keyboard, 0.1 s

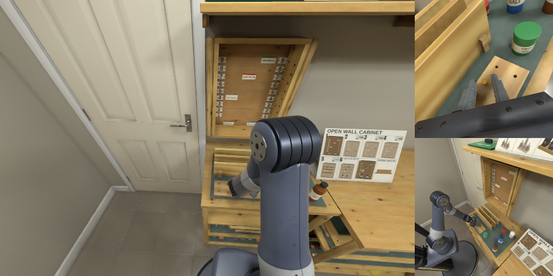R 241 658 395, 53 70 48, 67 0 -74, 31. Base. Camera 1563, 0 65 76, 100 0 0

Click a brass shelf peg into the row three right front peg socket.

> d2 f4 w2 x12
